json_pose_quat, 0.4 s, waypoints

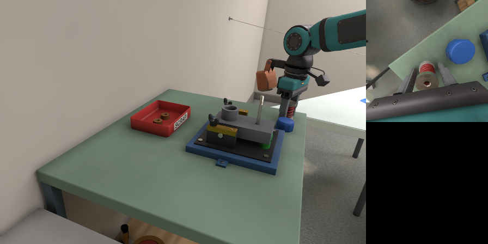R 691 -197 865, 0 0 -100, 9 100 0, 55. Camera 467 611 1190, 56 -71 -43, -77 -63 4
{"arm": {"position": [0.691, -0.197, 0.865], "rotation": [0.001, 0.048, 0.999, 0.002], "gripper": 0.055}}

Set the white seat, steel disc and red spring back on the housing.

{"arm": {"position": [0.691, -0.197, 0.864], "gripper": 0.027}}
